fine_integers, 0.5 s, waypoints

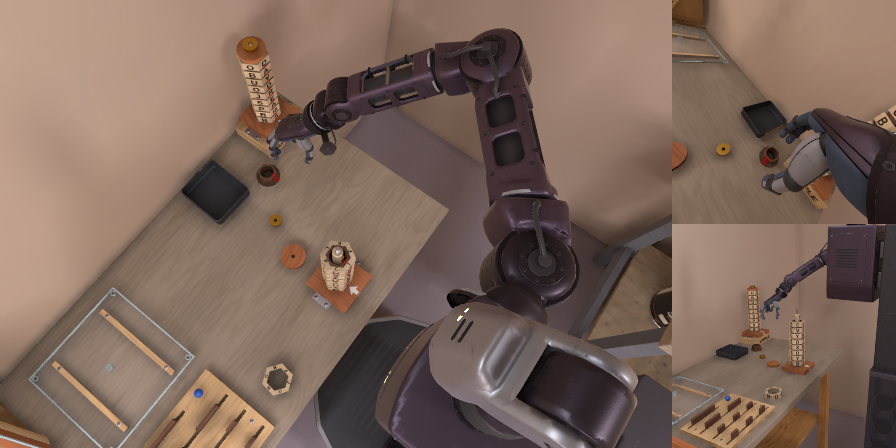R 524 -217 180, -9 18 -98, 91 41 -1, 53, tips 12 6 104, 20 73 105, 5 72 105, -9 34 55, -18 33 50. Base. Camera 173 79 1083, 20 -25 -95, -79 -62 0
52391,-21680,17995,-16041,-24901,-1584,5341,1235,636,10432,1981,7259,10546,540,7215,10533,-867,3416,5550,-1830,3302,5016,0,0,0

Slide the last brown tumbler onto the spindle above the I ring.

60345,-19798,5515,-19432,-22671,-1876,5345,1215,611,10430,1983,7242,10546,545,7274,10531,-869,3417,5564,-1756,3275,4939,-3,6,0
